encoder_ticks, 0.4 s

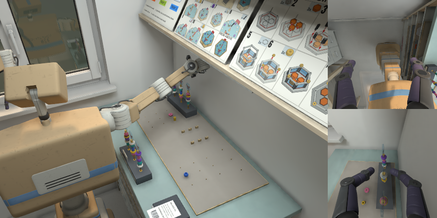R joints 82 57 52 40 20 -107 2, 378 -776 250, 78 9 -62, 5 -100 -9, 36, tips 0 -27 146, 0 26 146. L joints 157 -8 -144 77 -35 76 -88, 398 98 321, 0 0 -100, 0 -100 0, 126, tips 0 75 146, 0 -74 147. Torso joints 473. Base. Camera -926 -87 1001, 77 -32 -56, -42 -91 -5
2982,2693,2644,2501,2275,834,2071,36,0,-27,146,0,26,146,3835,1956,412,2926,1646,2910,1043,126,0,75,146,0,-74,147,473,0,0,2048

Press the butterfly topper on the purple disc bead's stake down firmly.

2985,2693,2643,2497,2274,838,2072,36,0,-27,146,0,27,146,3833,1955,410,2923,1647,2911,1042,126,0,75,146,0,-74,147,473,4,0,2048
